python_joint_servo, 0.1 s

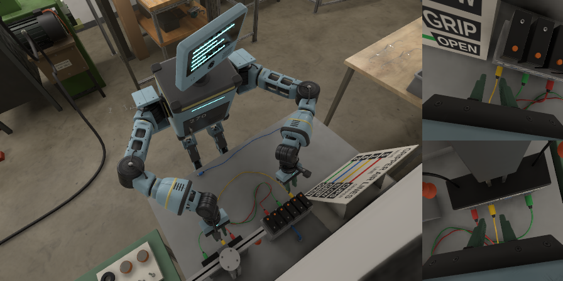R joints 120 34 -112 84 -96 61 -130, 632 -216 88, 33 2 -94, 5 -100 0, 31. L joints 114 32 -100 91 73 -74 71, 599 171 90, 33 5 -94, 14 -99 -1, 29. Torso joints 450. Base. Camera 881 -268 1119, -55 19 -81, 45 89 -10
right.servo_j([2.101, 0.597, -1.950, 1.467, -1.675, 1.068, -2.269])
right.gripper.move(0.031)
left.servo_j([1.985, 0.561, -1.753, 1.590, 1.277, -1.290, 1.232])
left.gripper.move(0.029)
torso.move(0.450)
base.move(0.000, 0.000, 0.000)

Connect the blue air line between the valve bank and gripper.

right.servo_j([2.157, 0.627, -1.982, 1.617, -1.725, 1.115, -2.024])
right.gripper.move(0.032)
left.servo_j([2.028, 0.671, -1.779, 1.755, 1.265, -1.342, 1.400])
left.gripper.move(0.032)
torso.move(0.449)
